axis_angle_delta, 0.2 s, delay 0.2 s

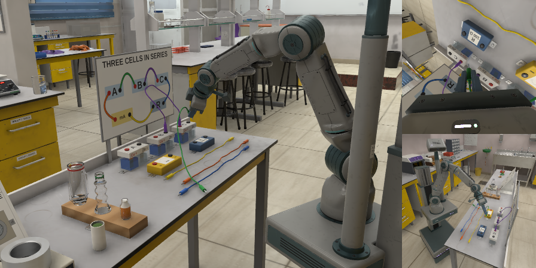R 621 191 159, 67 -5 -74, -61 53 -59, 11. Base. Camera -609 926 530, 81 -51 -30, -54 -84 -2

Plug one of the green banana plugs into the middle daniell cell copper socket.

position: 3.2 9.3 -0.6; rotation: 0.90 0.23 -0.37 30.4; gripper: 0.0
base: 0.0 0.0 0.0
